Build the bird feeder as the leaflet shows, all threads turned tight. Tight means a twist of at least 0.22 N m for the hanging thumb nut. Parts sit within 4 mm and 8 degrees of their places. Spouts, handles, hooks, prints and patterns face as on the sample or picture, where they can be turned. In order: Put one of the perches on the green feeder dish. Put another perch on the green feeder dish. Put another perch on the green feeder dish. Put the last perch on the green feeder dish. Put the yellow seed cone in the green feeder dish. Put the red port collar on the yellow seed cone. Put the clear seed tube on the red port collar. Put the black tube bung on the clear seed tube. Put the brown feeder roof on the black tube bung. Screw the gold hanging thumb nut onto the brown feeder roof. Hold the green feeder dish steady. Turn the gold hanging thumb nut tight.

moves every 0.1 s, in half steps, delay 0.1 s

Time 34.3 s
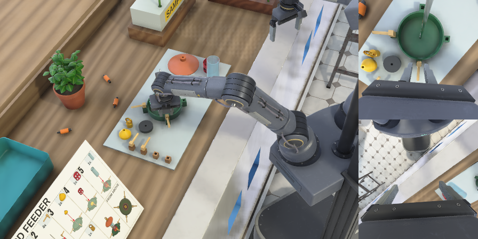C550 R581823624500600500414500450110e655772601 L462870569497597523599500513030e528787518

L462476429486534499500e475524491
L459486427486534499500e468528490
L457494423485534501500e468530492
L458498425486532503500
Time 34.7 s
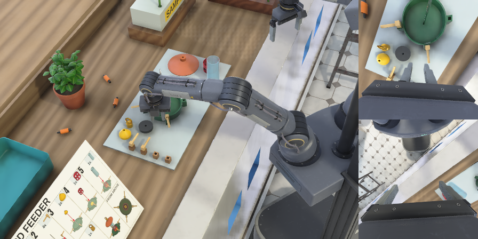C550 R580823624500600500414500449110e655772601 L453865554502599514600500490030e523792517

L457506423484534504500
L456512426486534503500
L463524438488530504500
L472534452491522505500
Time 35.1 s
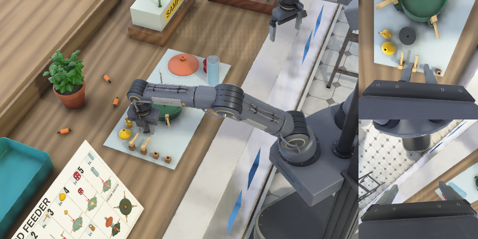C550 R580823624500600500414500449110e655773601 L444867539502600503594500467030e517798516

L486536474493512504500
L496532488
L502518499
hold
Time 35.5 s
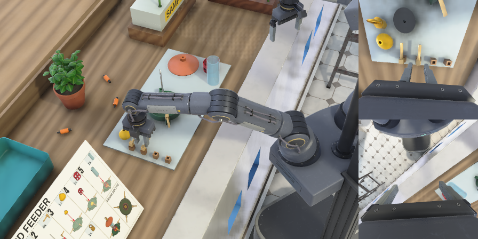C550 R580823624500600500414500449110e655773601 L441874534500600500591500459030e515800515

hold
hold
L504512498
L504526498
L504534498
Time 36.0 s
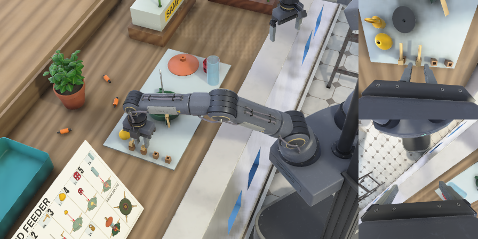C550 R581823624500600500414500450110e655773601 L441875534500600500591500460030e515800515

L503528501
L502516499
hold
hold
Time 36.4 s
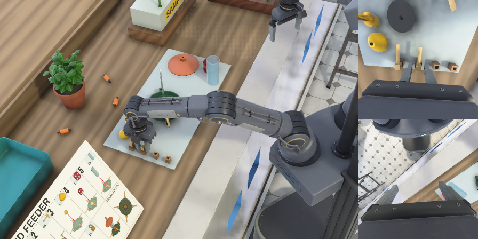C550 R580823624500600500414500449110e655773601 L441882534500600500591500460030e514802515

L504498500501502502478
hold
L502496499500500500500
L502496499
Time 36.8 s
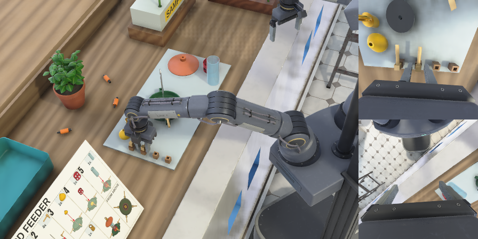C550 R580823624500600500414500450110e655773601 L441882534499600500591500459030e514802515

hold
hold
L504496500
L504482500
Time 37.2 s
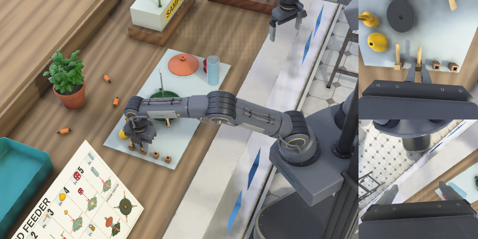C550 R580823624500600500414500450110e655773601 L441882534500600500591500459013e514802515

L504466500500500500495
L503446501
L506434503502504499500e510488497
L524428515502516499500e520476496
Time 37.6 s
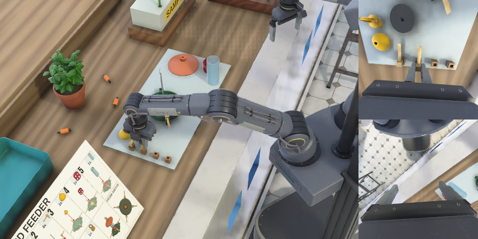C550 R580823624500600500414500450110e655773601 L441874534500600500591500459013e516799515

L546426530500526500500e536462499
L570444551500534500500
L585466566502540499500
L591484576502542499500
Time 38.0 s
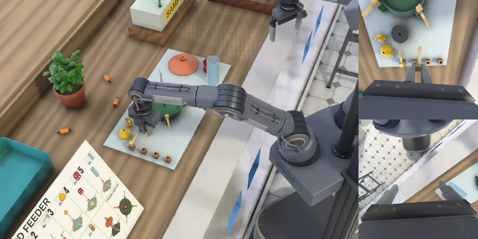C550 R581823624500600500414500450110e655773601 L451862542500600500582500442013e525790515

L589494582502542499500
L578498587501540497500
L571498594501540497500
L556498601502540499500
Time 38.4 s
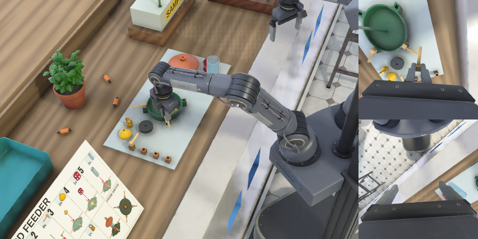C550 R581823624500600500414500450110e655773601 L468861560501600501561500421013e531785518

L548500606502540499500e474514523
L539504611502540499500e458526532
L530512607500538500500
L526530595500536500500
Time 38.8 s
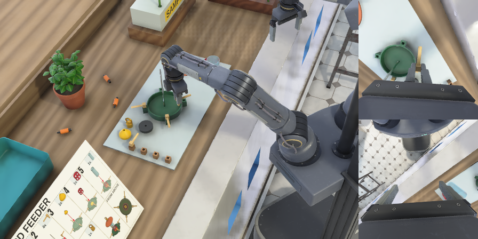C550 R580823624500600500414500449110e655772601 L476862582502600501536500407013e525789524

L522544575502530499500
L513548541502518499500
L508542514500508500500
L504524500
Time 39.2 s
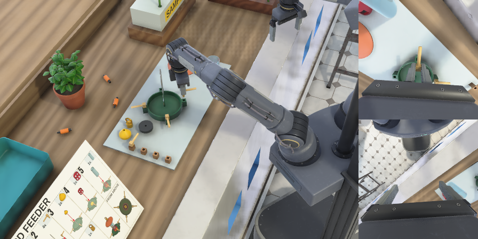C550 R580823624500600500414500450110e655772601 L479870595503600500519500402013e519794530

L504506498
L502498499
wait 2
L502500499
L502502499501502502500
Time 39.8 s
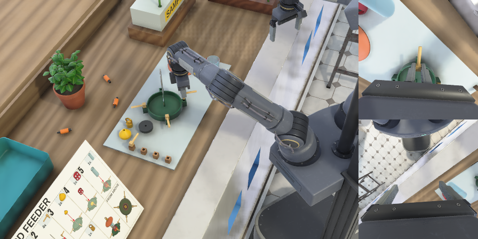C550 R580823624500600500414500450110e655772601 L479873595503600500518500402013e519794530

L502508499
L504512498
L504518498
L502520499
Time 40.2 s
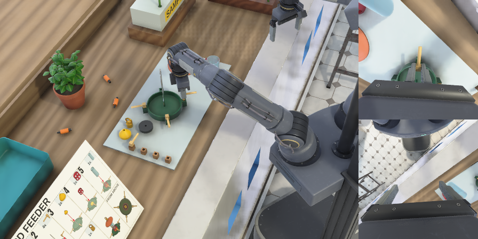C550 R580823624500600500414500450110e655772601 L479875595502600500517500402013e518795530

L502524499
L502526499
L502528499
L502526499
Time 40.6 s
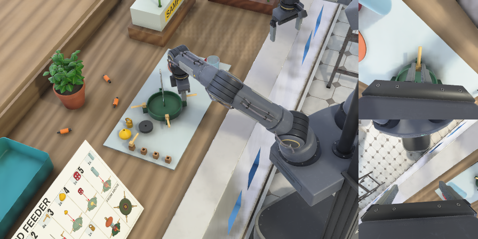C550 R581823624500600500414500449110e655772601 L479878595502600500517500402013e517796531

L502518499
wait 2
L502504499
L502500499500500500517
hold
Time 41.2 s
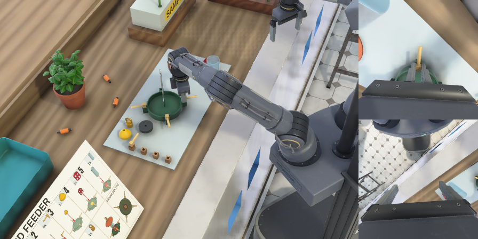C550 R581823624500600500414500450110e655773601 L479880595502600500517500402013e517796531

hold
hold
hold
hold
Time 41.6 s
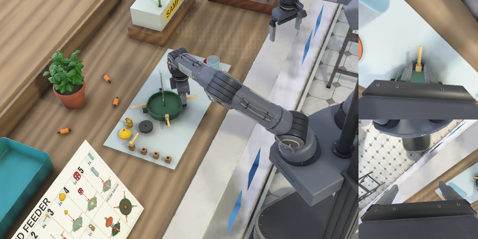C550 R580823624500600500414500450110e655773601 L479881595502600500517500402030e517796531

L504494500
L504482500e500500496
L504466498500498500500
L501444493501494502500
L500428484501488502500
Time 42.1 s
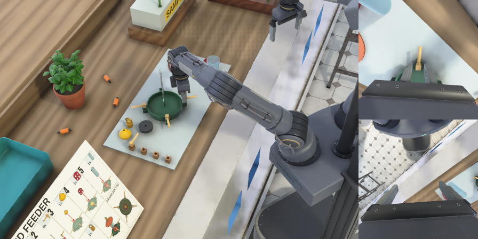C550 R580823624500600500414500449110e655772601 L479877595502600500518500402030e517796530

L497430461500480500500
L492448434500474500500
L482470412498468501500
L475488402498466501500
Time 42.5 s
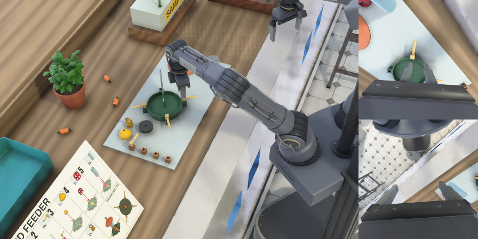C550 R581823624500600500414500450110e655772601 L478864587501600501531500405030e524789526

L461496401500466500500
L450498407500466500500e506500474
L439500410500466500500e491510480
L434500415498466501500e483516484
